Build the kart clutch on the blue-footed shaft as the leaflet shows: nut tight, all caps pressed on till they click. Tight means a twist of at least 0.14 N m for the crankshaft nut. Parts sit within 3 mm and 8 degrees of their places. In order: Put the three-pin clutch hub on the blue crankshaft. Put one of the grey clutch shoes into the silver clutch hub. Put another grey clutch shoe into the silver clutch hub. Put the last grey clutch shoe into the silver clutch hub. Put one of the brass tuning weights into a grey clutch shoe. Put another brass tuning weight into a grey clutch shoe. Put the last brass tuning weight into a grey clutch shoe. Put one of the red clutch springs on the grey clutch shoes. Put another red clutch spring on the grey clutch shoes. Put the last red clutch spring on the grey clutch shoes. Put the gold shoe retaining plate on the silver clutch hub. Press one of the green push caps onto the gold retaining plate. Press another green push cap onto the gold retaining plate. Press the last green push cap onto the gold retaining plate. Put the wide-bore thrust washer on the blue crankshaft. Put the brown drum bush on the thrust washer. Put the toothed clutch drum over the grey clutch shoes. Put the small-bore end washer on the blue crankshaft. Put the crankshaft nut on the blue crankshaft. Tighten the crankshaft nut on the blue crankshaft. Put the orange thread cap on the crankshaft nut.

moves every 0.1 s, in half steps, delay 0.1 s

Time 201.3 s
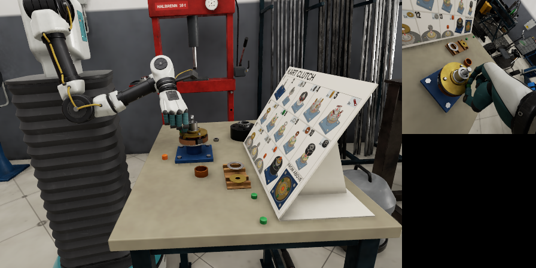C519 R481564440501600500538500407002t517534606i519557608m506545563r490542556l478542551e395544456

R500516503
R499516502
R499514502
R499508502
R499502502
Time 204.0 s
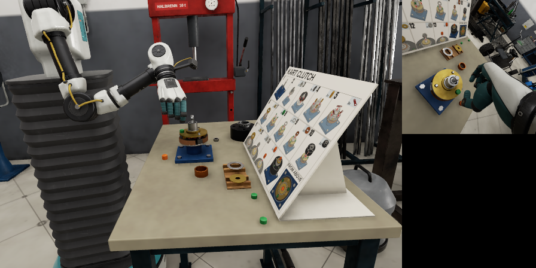C519 R480554432500600500534500406013t517527607i517567608m506543574r490540565l479539560e399540446

R480496378500520500500
R477496378500524500500
R477496384500528500500
R479494398500530500500
R482494416500530500500
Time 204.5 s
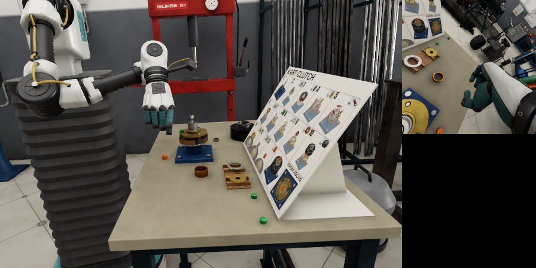C519 R475554404500600500515500401013t517527607i517567608m506543574r490540566l479539560e393519409

R484494447500530500500
R487496481499528502500
R492498504499520502500
hold
hold
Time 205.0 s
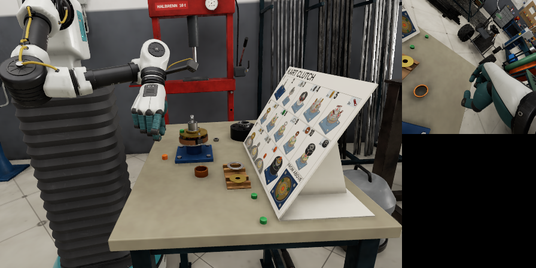C519 R472554398500600500496500400013t517527607i517567608m506543574r490540566l479539560e394515405

hold
R499498502
hold
B499499501
B498497504
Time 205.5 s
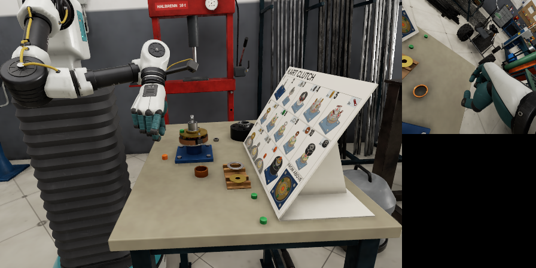C519 R472554397500600500496500400013t517527607i517567608m506543574r490540566l479539560e394515405

B495494508
B493490512
B490486516
B488483520
B485480525
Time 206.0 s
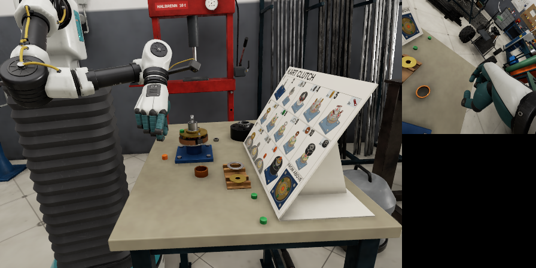C519 R475554396500600500501500400013t517527607i517567608m506543574r490540566l479539560e396514400

B483477528
B481474531
B480471534
B478469538
B477468539
